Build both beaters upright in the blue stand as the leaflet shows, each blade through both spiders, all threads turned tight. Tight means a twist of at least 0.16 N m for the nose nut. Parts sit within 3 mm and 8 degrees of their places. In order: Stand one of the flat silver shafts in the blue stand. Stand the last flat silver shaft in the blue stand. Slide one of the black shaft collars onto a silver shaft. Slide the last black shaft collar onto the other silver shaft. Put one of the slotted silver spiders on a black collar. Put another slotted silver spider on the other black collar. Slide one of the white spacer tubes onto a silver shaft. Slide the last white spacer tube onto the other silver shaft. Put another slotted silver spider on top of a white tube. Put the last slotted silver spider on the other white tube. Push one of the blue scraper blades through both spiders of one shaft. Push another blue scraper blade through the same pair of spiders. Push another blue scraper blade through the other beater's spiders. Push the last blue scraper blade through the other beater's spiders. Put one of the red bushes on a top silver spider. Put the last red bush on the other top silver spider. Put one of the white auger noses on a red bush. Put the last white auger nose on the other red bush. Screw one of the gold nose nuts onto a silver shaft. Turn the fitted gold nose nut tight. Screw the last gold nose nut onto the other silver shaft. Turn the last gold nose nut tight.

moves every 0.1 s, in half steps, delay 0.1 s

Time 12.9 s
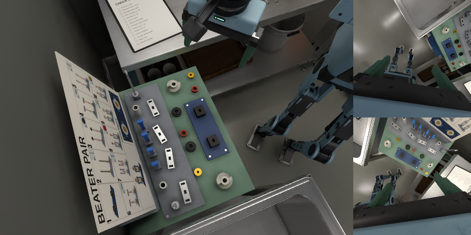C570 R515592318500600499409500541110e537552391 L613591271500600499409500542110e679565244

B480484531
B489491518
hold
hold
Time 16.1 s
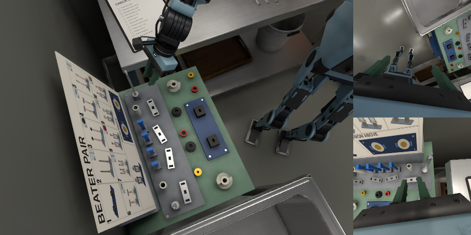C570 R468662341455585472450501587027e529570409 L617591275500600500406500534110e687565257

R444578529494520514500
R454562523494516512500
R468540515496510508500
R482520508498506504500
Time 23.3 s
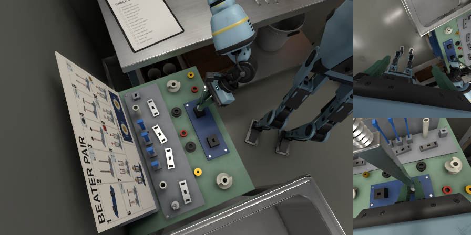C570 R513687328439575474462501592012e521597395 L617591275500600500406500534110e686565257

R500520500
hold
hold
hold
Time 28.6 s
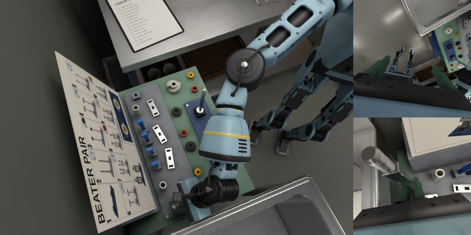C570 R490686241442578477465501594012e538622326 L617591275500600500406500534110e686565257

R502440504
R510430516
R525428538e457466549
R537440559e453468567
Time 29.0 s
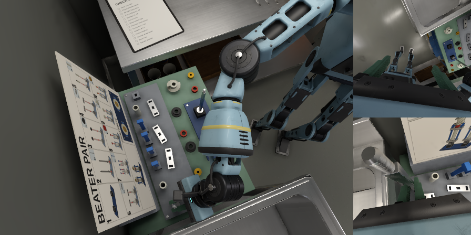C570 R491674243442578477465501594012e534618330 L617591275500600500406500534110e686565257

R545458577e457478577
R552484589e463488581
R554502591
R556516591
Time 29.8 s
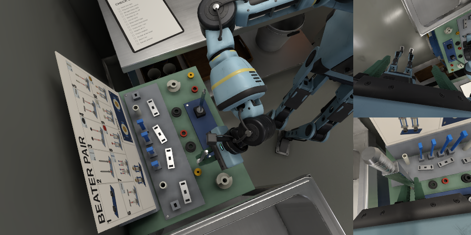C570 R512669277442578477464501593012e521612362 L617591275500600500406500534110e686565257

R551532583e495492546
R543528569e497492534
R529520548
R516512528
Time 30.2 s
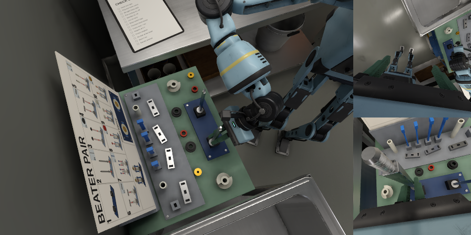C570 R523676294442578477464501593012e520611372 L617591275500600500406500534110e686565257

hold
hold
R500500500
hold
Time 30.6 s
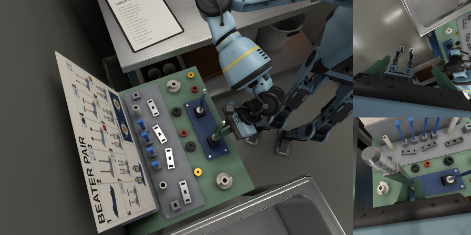C570 R525677298442579478465500593012e520611374 L617591275500600500406500534110e686565257

R500504500500498500500
R500512500500496500500
R500518500
R500518500
R502520498
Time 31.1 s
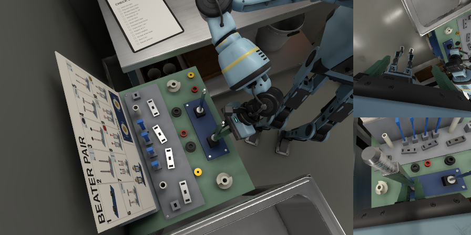C570 R525680298443579477463500593012e520612374 L617591275500600500406500534110e686565257

R502524500
R500526500
R500522500
R500514500
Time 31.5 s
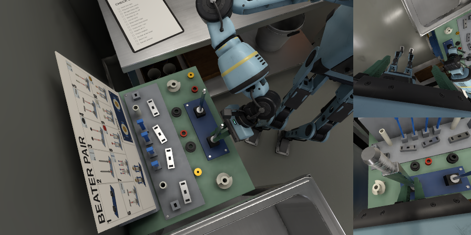C570 R525685298443579477463500593012e521614373 L617591275500600500406500534110e686565257

hold
R502502502
hold
hold
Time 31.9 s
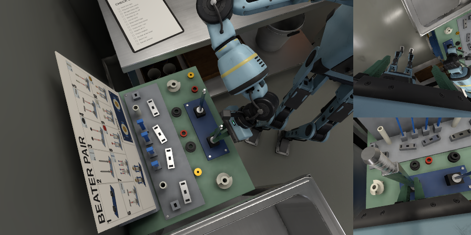C570 R525686298443578477463501593012e521615372 L617591275500600500406500534110e686565257

R500502500502500498510
hold
hold
hold
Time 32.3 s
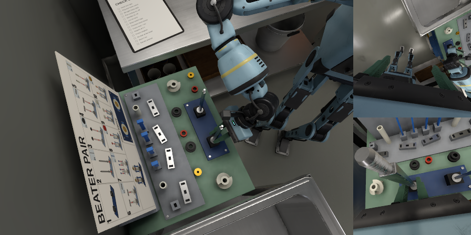C570 R525687298443579477463500593022e521615372 L617591275500600500406500534110e686565257

R504492502
R514482506
R526460510500498500500
R540434513
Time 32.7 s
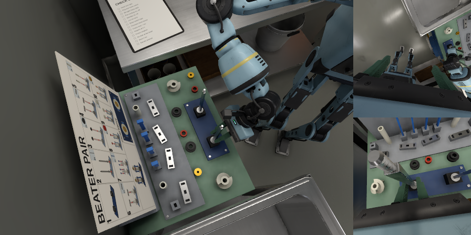C570 R527685298443579477463500593022e521614373 L617591275500600500406500534110e686565257

R542414511500494500520
R536404501500486500500
R524398490500478500500e492456510
R510396478500472500500
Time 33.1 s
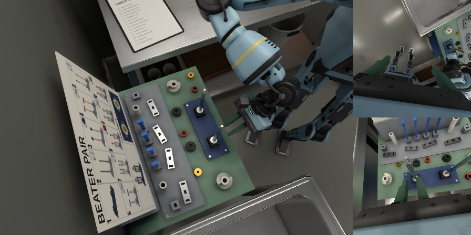C570 R535668300445579473457501590022e520609375 L617591275500600500406500534110e686565257

R497402468500466500500
R489414462502464500500
R483424460502464500500
R479436460500462500500
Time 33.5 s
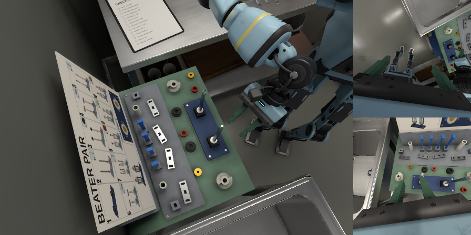C570 R536647294453579461437500578042e518600379 L617591275500600500406500534110e686565257

R479446462500462500500
R481454466500462500500
R483464468500462500500
R483474470500464500500
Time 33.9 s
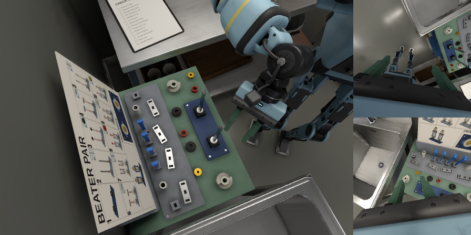C570 R531634286465579450418500557042e518595383 L617591275500600500406500534110e686565257

R484482474500464500500
R486488476500462500500
R486498480500462500500
R486506484500462500500
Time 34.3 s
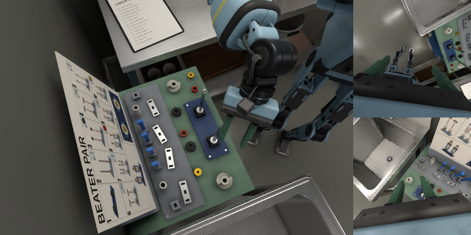C570 R528630280481580443405500531042e519594386 L617591275500600500406500534110e686565257

R486514486500462500500
R484520490500464500500
R482526494500464500500
R480530496500462500500
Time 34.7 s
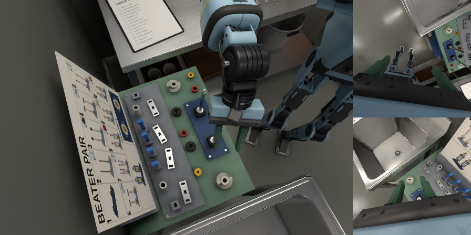C570 R525632277498580439400500504042e519594387 L617591275500600500406500534110e687565257

R478536498500462500500
R476542502500462500500
R472552508500462502500
R472562512502462502500
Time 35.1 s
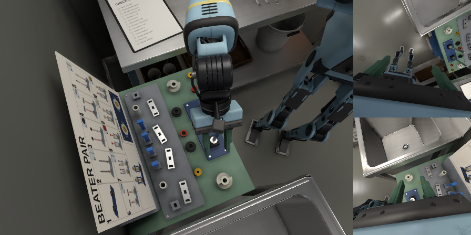C570 R520640277515580441403500476042e519595386 L617591275500600500406500534110e687565257

R472576518502462500500
R472588522500464500500
R474596526500466502500e500522478
R478600528500468502500
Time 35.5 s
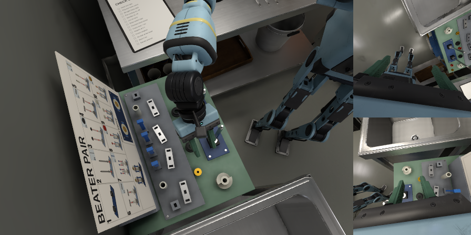C570 R514656280530580448413500450042e519600382 L617591275500600500406500534110e687565257

R481602530500470502500
R485604530500474502500
R489602530500476502500
R491600530500478500500
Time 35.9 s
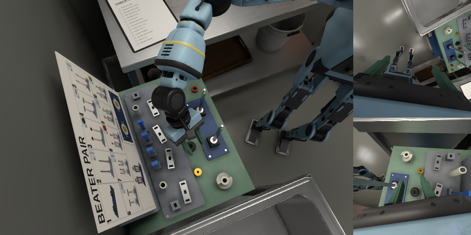C570 R509678287540580456427499432042e519607376 L617591275500600500406500534110e686565257

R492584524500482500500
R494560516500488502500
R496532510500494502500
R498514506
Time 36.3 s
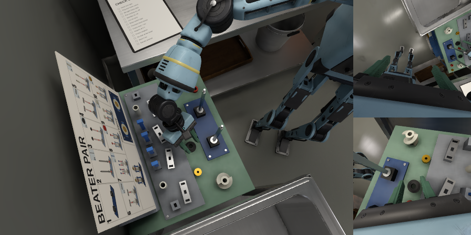C570 R508696292546580461436499423042e522617370 L617591275500600500406500534110e686565257

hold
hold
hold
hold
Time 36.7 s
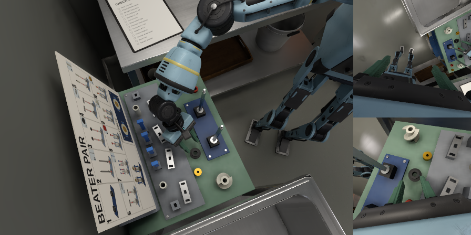C570 R507698292546580462437499422042e522618369 L617591275500600500406500534110e686565257

R502498496500494500500
R506498492500488500500
R512498486502478500500
R514498482502470500500
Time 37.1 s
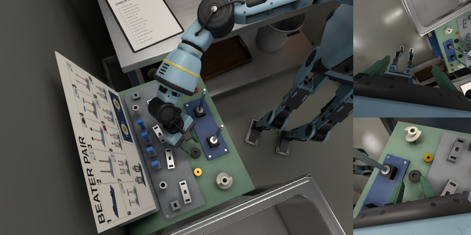C570 R508697291548580465442499419042e522618367 L617591275500600500406501534110e686565257

R516498480500466500500e511508442
R516502482500468500500
R512500486500476500500
R508502492500484500500
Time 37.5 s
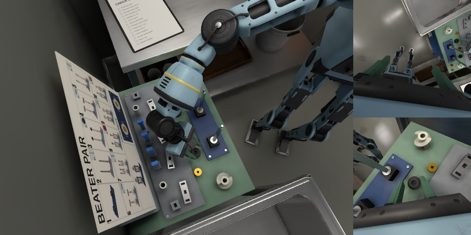C570 R512697287555580477463499407042e524621356 L617591275500600500406501534110e686565257

R502500496500492500500
hold
hold
hold
R500514502
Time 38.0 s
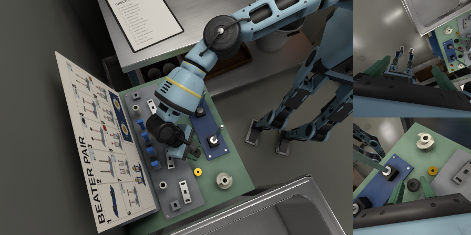C570 R512697286556580480468499405042e526622352 L617591275500600500406501534110e686565257

R500528504
R500528502
R500518498500500502500
hold
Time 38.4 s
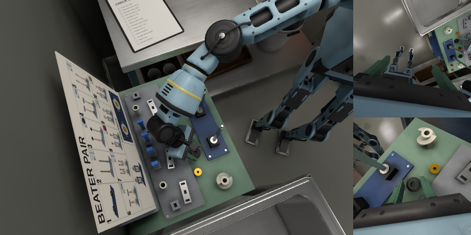C570 R512702287556580480468499405042e527624350 L617591275500600500406500534110e686565257

hold
hold
R500500500500500500460
R500500500500500500460
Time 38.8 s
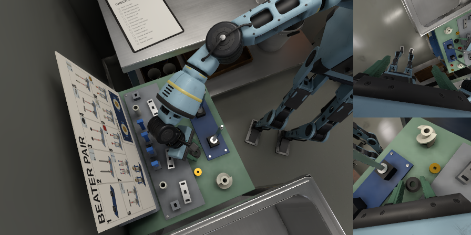C570 R512703286555581480468499405042e528624349 L617591275500600500406500534110e686565257

R500500500500500500460
R500500500500500500472
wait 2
R500492500
R500476500
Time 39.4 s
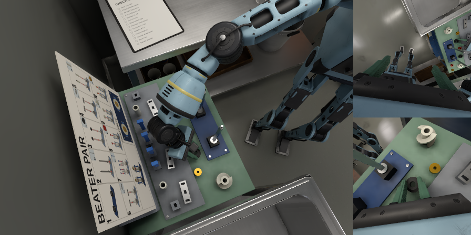C570 R512703286555581480468499405027e528624349 L617591275500600500406500534110e686565257

R498446498500498500500
R496416496500494500500
R494398490500488500500
R494392486500484498500e486452492
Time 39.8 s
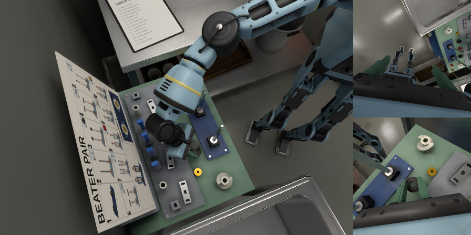C570 R512692286555581481470499405027e524619354 L617591275500600500406500534110e686565257

R494392484502480498500e492452478
R492390484502476500500e497456468
R500390492500472500500e500460474
R512390504500470498500e496458490
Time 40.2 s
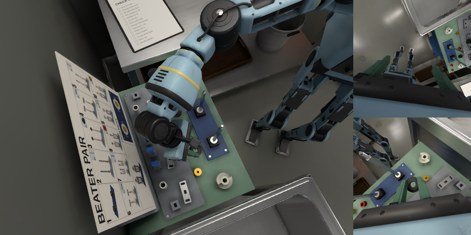C570 R510668283558581490484499401027e522609351 L617591275500600500406501534110e686565257

R528402522500472500500
R547420537500474500500
R557444549500476498500
R565480557502478498500
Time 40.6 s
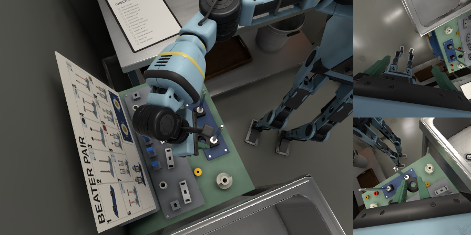C570 R516647287558582502505499400027e520601355 L617591275500600500406500534110e686565257

R559506553502482498500
R543516539500488498500
R524516522500494498500
R510508508
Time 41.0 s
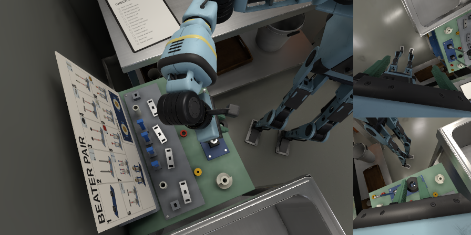C570 R528646298557581510518499402027e518600366 L617591275500600500406500534110e686565257

hold
R500500500
hold
R500506500
R500516500498500500500
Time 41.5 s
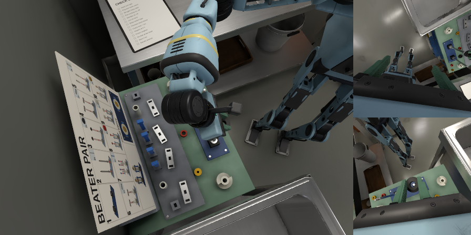C570 R529647299558581511519499402027e518600367 L617591275500600500406500534110e686565257

R500524500
R500528500
R500536500
R500546500
